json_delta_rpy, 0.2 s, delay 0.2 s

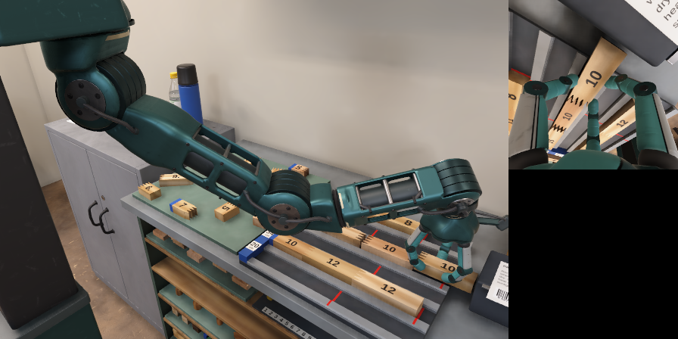R 467 -432 49, 3 5 -100, -100 -1 -3, 43, tips 0 -34 153, 24 14 151, -24 14 151. Base. Camera -181 -561 579, 64 61 -46, 67 -74 -5

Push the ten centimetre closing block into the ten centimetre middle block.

{"arm": {"position": {"x": 0.0, "y": 8.6, "z": -0.9}, "grip": 0.19}}
